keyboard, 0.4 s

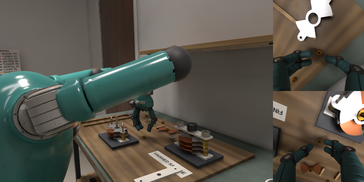R 24 281 816, 0 100 1, -81 -1 59, 29, tips 0 -23 145, 12 22 146, -12 22 147. L 48 298 1164, -4 100 -7, 43 8 90, 31, tips 0 25 130, 12 -24 130, -12 -23 130. Base. Camera 346, -1 15 99, 100 4 0

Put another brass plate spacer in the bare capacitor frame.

R> a1 f24 s1 x10 thumb 0 5 0 index 0 -5 0 middle 0 -5 0
